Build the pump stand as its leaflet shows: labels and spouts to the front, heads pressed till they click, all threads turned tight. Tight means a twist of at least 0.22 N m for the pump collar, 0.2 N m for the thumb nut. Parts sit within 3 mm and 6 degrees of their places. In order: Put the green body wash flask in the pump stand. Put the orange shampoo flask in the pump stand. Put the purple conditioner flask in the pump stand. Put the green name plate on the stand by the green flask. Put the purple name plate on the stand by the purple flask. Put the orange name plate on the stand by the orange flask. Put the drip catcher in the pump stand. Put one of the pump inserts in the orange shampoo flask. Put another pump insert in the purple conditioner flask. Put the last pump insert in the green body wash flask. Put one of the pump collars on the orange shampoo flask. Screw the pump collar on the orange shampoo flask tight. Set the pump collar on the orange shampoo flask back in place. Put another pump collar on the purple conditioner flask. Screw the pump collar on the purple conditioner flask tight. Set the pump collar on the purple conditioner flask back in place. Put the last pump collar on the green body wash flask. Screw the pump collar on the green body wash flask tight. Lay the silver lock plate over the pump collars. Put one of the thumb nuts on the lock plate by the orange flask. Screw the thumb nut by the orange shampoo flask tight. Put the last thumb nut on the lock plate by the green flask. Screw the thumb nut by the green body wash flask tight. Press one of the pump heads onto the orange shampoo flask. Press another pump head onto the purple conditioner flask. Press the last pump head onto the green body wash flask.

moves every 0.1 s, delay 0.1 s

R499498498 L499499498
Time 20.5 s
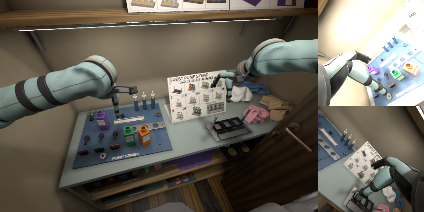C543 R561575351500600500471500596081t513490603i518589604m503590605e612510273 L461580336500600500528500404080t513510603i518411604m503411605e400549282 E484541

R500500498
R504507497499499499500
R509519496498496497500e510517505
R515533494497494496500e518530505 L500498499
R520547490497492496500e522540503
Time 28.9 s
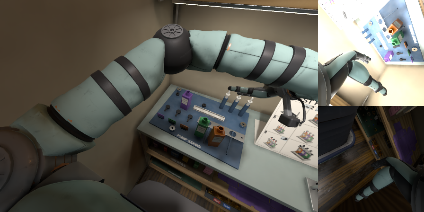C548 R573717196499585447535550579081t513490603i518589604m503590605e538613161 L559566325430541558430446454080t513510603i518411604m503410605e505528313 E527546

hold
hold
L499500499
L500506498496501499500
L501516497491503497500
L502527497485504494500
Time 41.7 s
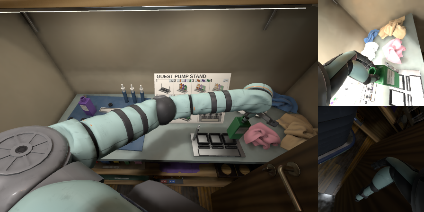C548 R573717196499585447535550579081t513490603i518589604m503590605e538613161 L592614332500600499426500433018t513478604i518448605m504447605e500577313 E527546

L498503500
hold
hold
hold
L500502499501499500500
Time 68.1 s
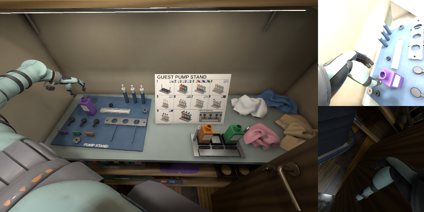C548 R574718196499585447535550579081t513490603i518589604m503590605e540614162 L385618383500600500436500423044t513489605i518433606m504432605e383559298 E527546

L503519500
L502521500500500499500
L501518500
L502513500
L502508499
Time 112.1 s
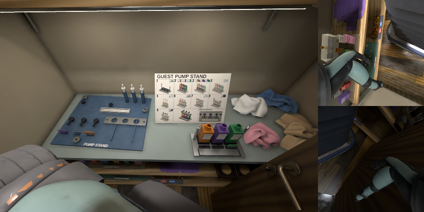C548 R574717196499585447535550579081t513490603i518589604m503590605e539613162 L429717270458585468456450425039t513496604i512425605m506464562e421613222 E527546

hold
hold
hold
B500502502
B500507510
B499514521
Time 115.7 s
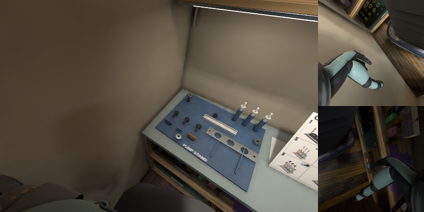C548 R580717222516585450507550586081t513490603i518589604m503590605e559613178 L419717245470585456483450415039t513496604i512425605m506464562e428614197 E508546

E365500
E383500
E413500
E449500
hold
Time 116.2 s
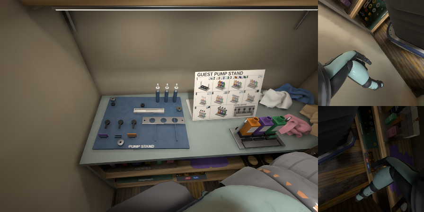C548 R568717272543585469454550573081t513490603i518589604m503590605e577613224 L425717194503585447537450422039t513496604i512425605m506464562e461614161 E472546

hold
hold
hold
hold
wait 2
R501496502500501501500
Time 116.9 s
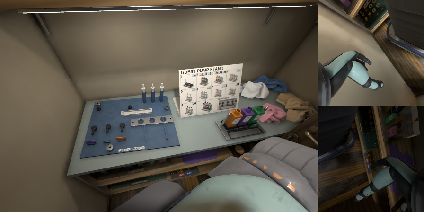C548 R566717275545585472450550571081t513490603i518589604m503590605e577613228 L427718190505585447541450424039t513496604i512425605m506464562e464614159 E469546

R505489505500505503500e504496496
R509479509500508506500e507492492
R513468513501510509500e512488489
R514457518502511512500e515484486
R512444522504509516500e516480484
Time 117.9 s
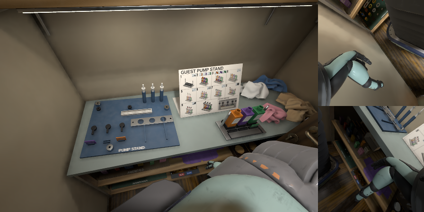C548 R569662293496598483444512582081t513490603i518589604m503590605e591594214 L427718190505585447541450424039t513496604i512425605m506464562e464614159 E469546

R483434503509488513500e510479490
R484449499507489510500e507483492
R488467498505492507500e503489494
R493484500
R497495501500499501500
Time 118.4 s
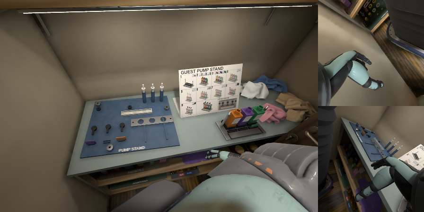C548 R563639293483598492431494572081t513490603i518589604m503590605e595587211 L427718191505585447541450424039t513496604i512425605m506464562e464614159 E469546

hold
hold
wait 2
R499500501
hold
hold
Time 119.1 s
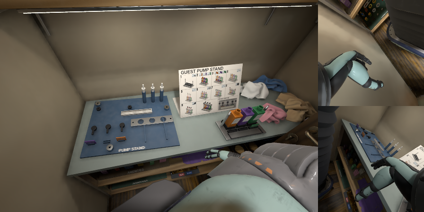C548 R562639293483598492431494572081t513490603i518589604m503590605e595587211 L427718190505585447541450424039t513496604i512425605m506464562e464614159 E469546

R499499501
R498499501
R494501503500500502500
R488504506499500504500
R481507510498500506500e497517511
R473510514497499508500e495524516
R464511516496498510500e492529522
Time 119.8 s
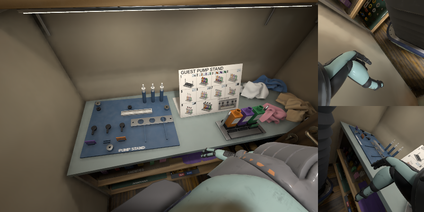C548 R556642296476596490431490572081t513490603i518589604m503590605e594594216 L427717191505585447541450424039t513496604i512425605m506464562e464614159 E469546

R455511519495498511500e490532527
R446511521494497512500e487535534
R437508522494494513500e482537540
R429503522494492512500e477537547
R421499520493490511500e473535553
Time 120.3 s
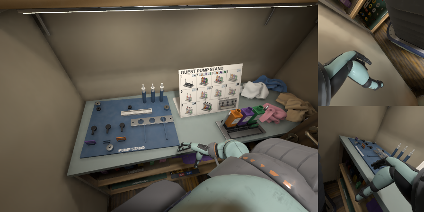C548 R526648306456587478429482568081t513490603i518589604m503590605e585614237 L427718190505585447541450424039t513496604i512425605m506464562e464614159 E469546

R415494517493487510500e468532559
R412487513494485507500e462526563
R411481508495484504500e457518566
R412477503498483500500e453510567
R415475497501483497500e449501568
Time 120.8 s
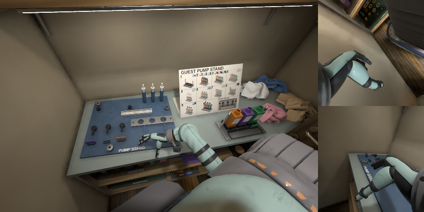C548 R480642312456578455415479549081t513490603i518589604m503590605e563626272 L427718190505585447541450424039t513496604i512425605m506464562e464614159 E469546

R421473493503484494500e447492566
R429473491507485491500e446482563
R437473491511487489500e446473559
R445475493514490487500e447466553
R452477496517493487500e449460546
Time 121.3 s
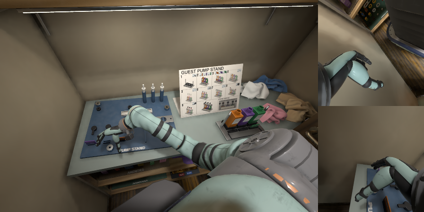C548 R441629308483588456403491520081t513490603i518589604m503590605e534614305 L428718190505585447541450424039t513496604i512425605m506464562e465614159 E469546

R459477501519497488500e453455539
R465476506521500489500e457452532
R470476511522502491500e461450526
R474475515522503493500e466451519
R478473517522505495500e471453514
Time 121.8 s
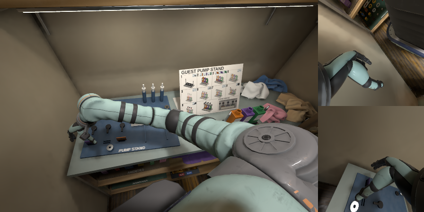C548 R422618312505600491402506518081t513490603i518589604m503590605e512588321 L428718190505585447541450424039t513496604i512425605m506464562e465614159 E469546

R482472518520506497500e476457510
R486473519518506498500e480462506
R489474517516505499500e484467503
R492477514513504500500e488473501
R494481510510503501500e492480500
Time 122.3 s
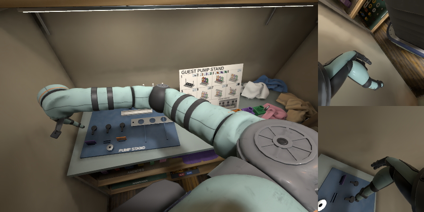C548 R413604323511596525405504529081t513490603i518589604m503590605e501568324 L428717190505585447541450424039t513496604i512425605m506464562e465613158 E469546

R497487507507502501500e495487500
R499494503
R501497501501501501500
hold
R501498500500500500500
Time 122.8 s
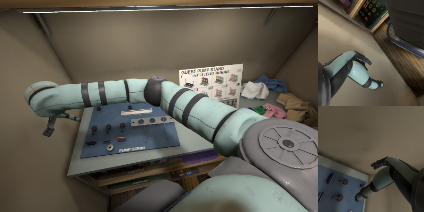C548 R411600326511594532406500533081t513490603i518589604m503590605e500565324 L428718190505585447541450424039t513496604i512425605m506464562e465614159 E469546

hold
hold
Ri499500500m500490501
Ri497500500m500463490
Ri496500500m501451469
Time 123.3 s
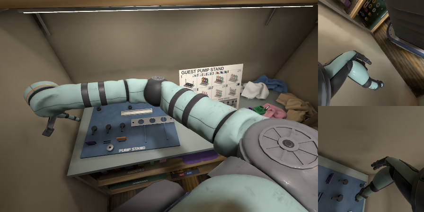C548 R411600326511594532405500533079t513490603i517589604m503574605e500565324 L428718190505585447541450424039t513496604i512425605m506464562e465614159 E469546

Ri496500500m502464462
Rm501484471
Rm501496488
Rm500498494
Rm500500496
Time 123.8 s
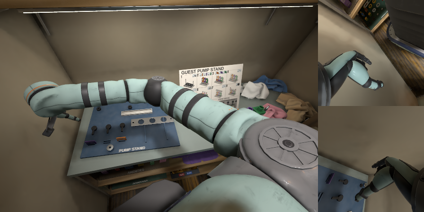C548 R411600326511594532405500533060t513489603i513588604m505537565e500565324 L428718190505585447541450424039t513496604i512425605m506464562e465614159 E469546

R502501500500498500500t500505501i500495501m500500497
R502506499500494500500t500510501i500489501
R502514499500489500500t500508501i500495501
R503522499500483500500t500506500i500499499
R504531500500479500500t500504500i500499499
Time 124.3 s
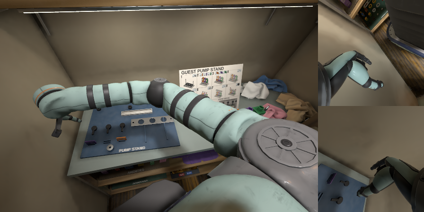C548 R411607325506594534401500517047t513499605i513580606m505537562e503569326 L428718190505585447541450424039t513496604i512425605m506464562e465614159 E469546

R504539500499479501500
R503544500500483501500t500507501i500494501
R502547500500489500500t500501500i500499500
R502545500500494500500
R501539499
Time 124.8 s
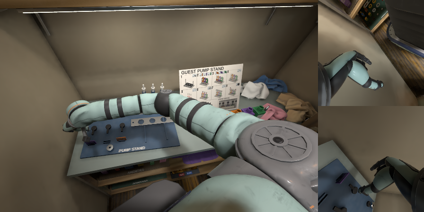C548 R412631326497594534401501490041t513503605i513576606m505537562e508581324 L428718190505585447541450424039t513496604i512425605m506464562e465614158 E469546

R501530499
R502519500
R501511500
R501505500
R501502499
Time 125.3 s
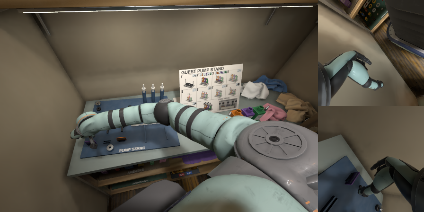C548 R412642326497594534401500489042t513502605i513577605m505537562e508586320 L428718190505585447541450424039t513496604i512425605m506464562e465614159 E469546

hold
hold
R501498500
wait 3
R502498499
R503498499
hold
hold
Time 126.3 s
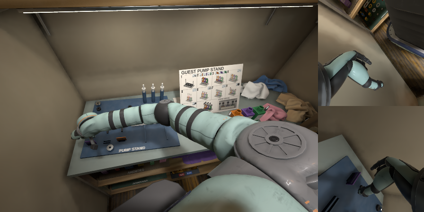C548 R412642325496594534401500490042t513502605i513577605m505537562e508586320 L428718190505585447541450424039t513496604i512425605m506464562e465614159 E469546

R499506501
R498514502499500500500
R498519502
R499521501
R500518500
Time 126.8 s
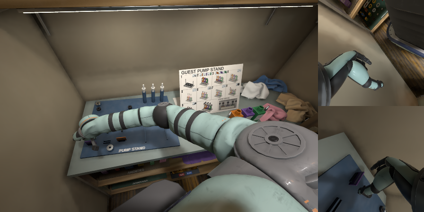C548 R411649326497594533401500490042t513502605i513577605m505537562e506589317 L428718190505585447541450424039t513496604i512425605m506464562e465614159 E469546

R501513500
R501507500
R501503499
hold
R501499500
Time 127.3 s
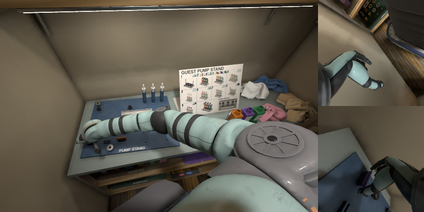C548 R411655326497594533401500489042t513502605i513577605m505537562e505591315 L428718190505585447541450424039t513496604i512425605m506464562e465614159 E469546

hold
hold
R501498501500499500500t500502500i500497500
R501498501500498500500t500504500i500495500
R501498501500498500500t500504500i500495500
Rt500504500i500495500
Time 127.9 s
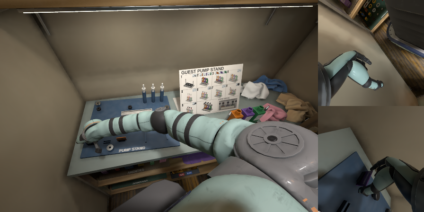C548 R411655326496594533401500487037t513505605i513572605m505537562e505590315 L428718190505585447541450424039t513496604i512425605m506464562e465614159 E469546

Rt500504500i500495500
Rt500504500i500495500
Rt500504500i500495500
Rt500501500i500498500
Rt500505500i500494500m500500498
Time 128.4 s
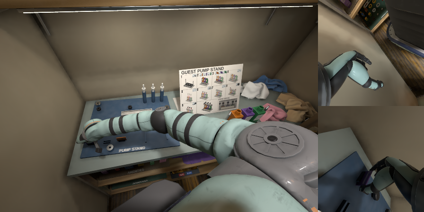C548 R411655326496594533401500487032t513508605i513568605m505537562e505590315 L428718190505585447541450424039t513496604i512425605m506464562e465614159 E469546

Rt500508499i500492499m500500497
Ri501493499
Rt500510499i501491499m500500497
hold
R501494499m500500497
R501488499e502494506
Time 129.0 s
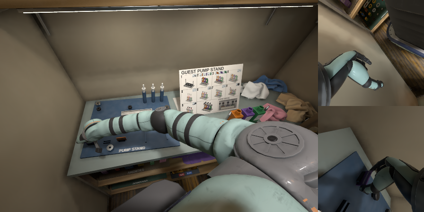C548 R411654326496594533401500487030t513509604i513567605m505537557e505590315 L428718190505585447541450424039t513496604i512425605m506464562e465614159 E469546

R501483500e502492509
R501480500t500509499i501491499m500500498e503492509
R501482500t500506499i500494499m500500498
R500486499t500505500i500494500m500500498
R501492500t499499501i499502501m500500507
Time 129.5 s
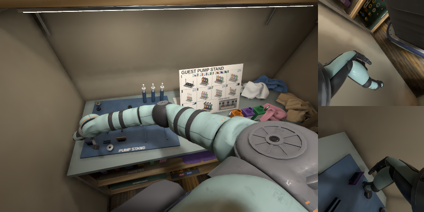C548 R411646326496594533401500487012t513521603i513555604m505537554e506586319 L428717190505585447541450424039t513496604i512425605m506464562e465614158 E469546

Rt500501501i500500501m500500508
Rt500502501i500498501
Rt500504500
R501498500t500495500i500508500
R501496500t500488500i500515500
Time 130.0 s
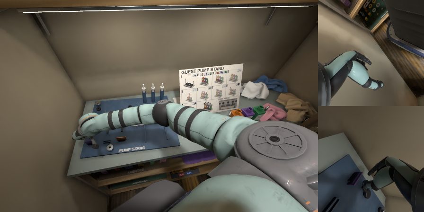C548 R411645326496594533401500487012t513522604i513555606m505537562e507586319 L428718190505585447541450424039t513496604i512425605m506464562e465614158 E469546

R501494500t500483500i500519500
R501494499t500485500i500515500
R501494499t500490500
R501494500
R501495500
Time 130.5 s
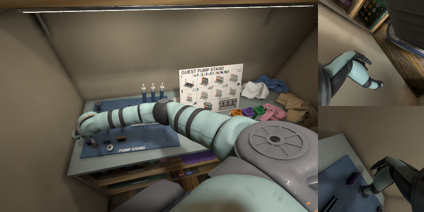C548 R411643326496594533401500487041t513503604i513576606m505537562e507585320 L428718190505585447541450424039t513496604i512425605m506464562e465614158 E469546

R501495500
hold
hold
hold
R501506500
R501514500500499501500
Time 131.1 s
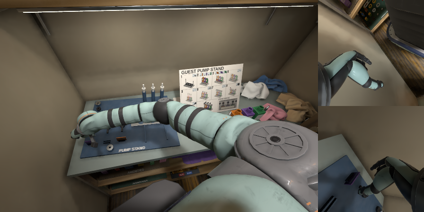C548 R411643326496594533401500487042t513502604i513576606m505537562e507585320 L428718190505585447541450424039t513496604i512425605m506464562e465614158 E469546

R501519499
R501520499501499500500
R501517500
R501512500
R501507500
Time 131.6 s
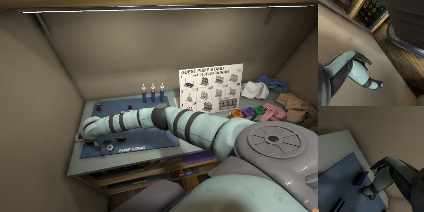C548 R411653326495594534401500486042t513502604i513576606m505537562e505589316 L428718190505585447541450424039t513496604i512425605m506464562e465614159 E469546

R501503499
R501501500
hold
hold
R501498499
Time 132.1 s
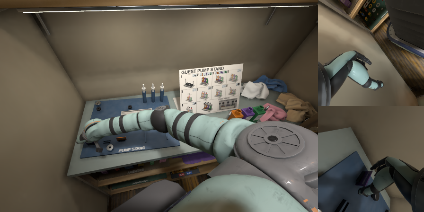C548 R411655326495594534401500486042t513502604i513576606m505537562e505590315 L428718190505585447541450424039t513496604i512425605m506464562e465614159 E469546

Rt500503500i500499500
Rt500505500i500497500
R501498499t500505500i500497500
Rt500504500i500496500
Rt500504500i500497500
Ri500496500
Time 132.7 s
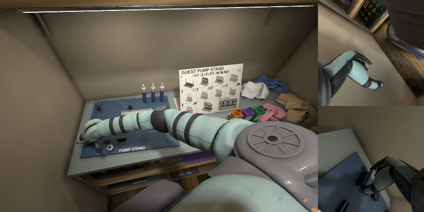C548 R411655326495594534401500486035t513507604i513573606m505537562e505590316 L428718190505585447541450424039t513496604i512425605m506464562e465614159 E469546

Rt500503500i499496500
Rt500504500
Rt500501500i500499500
Rt501505500i501496500m500500499
Rt501508499i501492499m500500497
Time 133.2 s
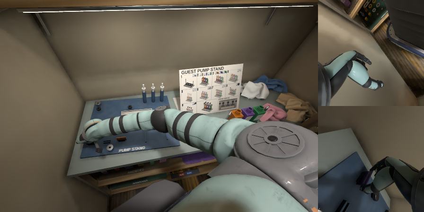C548 R411655326495594534401500486031t512510605i512570606m505537562e505590316 L428718190505585447541450424039t513496604i512425605m506464562e465614159 E469546

hold
Rt500509499i501492499m500500497
R501498500i501492499m500500497
R501494500
R501489500m500500497
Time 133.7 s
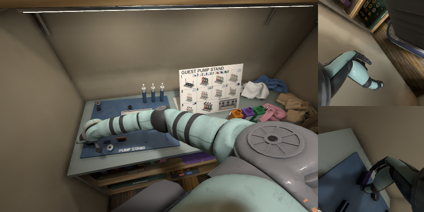C548 R411654326495594534401500486030t513511604i513569605m505537557e506590316 L428718190505585447541450424039t513496604i512425605m506464562e465614159 E469546

R501483499
R501479500
R501482500i500492500m500500498
R501487500
R501491500
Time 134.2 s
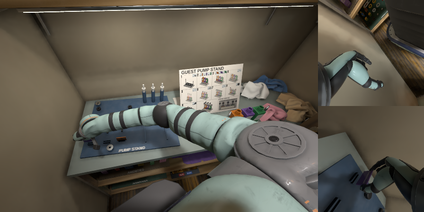C548 R411646326495594534401500486030t513511604i513569605m505537554e507587319 L428718190505585447541450424039t513496604i512425605m506464562e465614158 E469546

R501494500m500501498
hold
hold
hold
B499496498
B498485492
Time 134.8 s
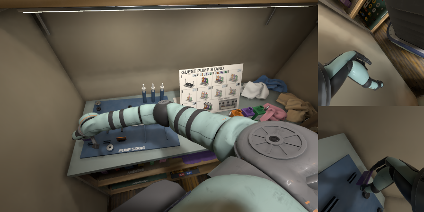C548 R411645326495594534401500486030t513511604i513569605m505538552e508586320 L428718190505585447541450424039t513496604i512425605m506464562e466614159 E469546

B497475486
B497475485
B498484491
hold
hold
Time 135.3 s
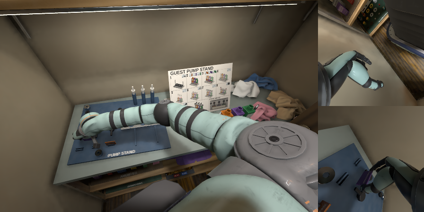C548 R410644325494594533401499486030t513511604i513569605m505538552e504586318 L426716189505584447542450424039t513496604i512425605m506464562e462613157 E469546

hold
hold
hold
hold
hold
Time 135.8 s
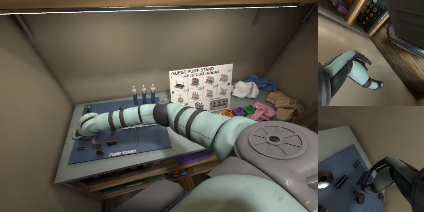C548 R412645326495594534401500486030t513511604i513569605m505538552e508586320 L428718190505585447541450424039t513496604i512425605m506464562e466614159 E469546

hold
hold
hold
Re502508496
Re504519489
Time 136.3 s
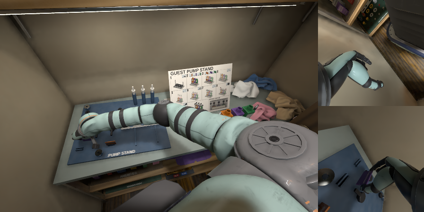C548 R411645326495594534401500486030t513511604i513569605m505538552e508588319 L428718190505585447541450424039t513496604i512425605m506464562e466614159 E469546

Re504524483
Re502524480
Re501522479
Re500518481
hold
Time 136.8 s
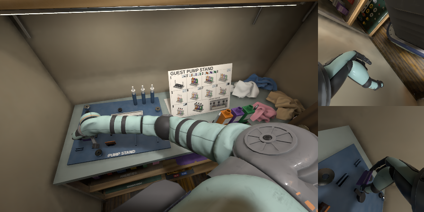C548 R411645326495594533401500486030t512511604i513569605m505538552e508599309 L428717190505585447541450424039t513496604i512425605m506464562e465614159 E469546

hold
hold
R502489500
R505479500
R514472502
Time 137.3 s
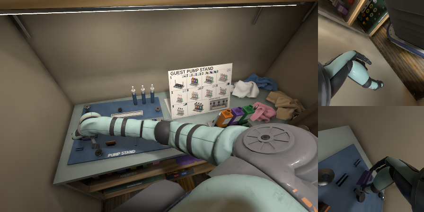C548 R412642326495594534401500486030t512511604i513569605m505538552e509600309 L428717190505585447541450424039t513496604i512425605m506464562e465614158 E469546

R525469503e522501516
R538475504
R549484506500499500500
R554490507
R555493506
